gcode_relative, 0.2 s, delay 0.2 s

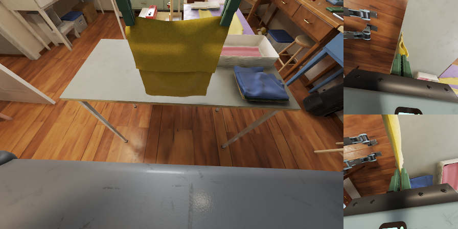R 526 -110 317, 0 8 -100, 100 1 0, 5. L 526 112 314, 1 -10 -100, 100 2 1, 3. Base. Camera 201 1 428, 51 2 -86, 4 -100 0

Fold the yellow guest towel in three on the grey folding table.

T1 G91 G1 X0.0 Y0.0 Z0.0 A0.0 B0.0 C0.0 S6.2
T2 G91 G1 X0.0 Y0.0 Z0.0 A0.0 B0.0 C0.0 S0.0
M100 (base) 0.7 0.8 0.0
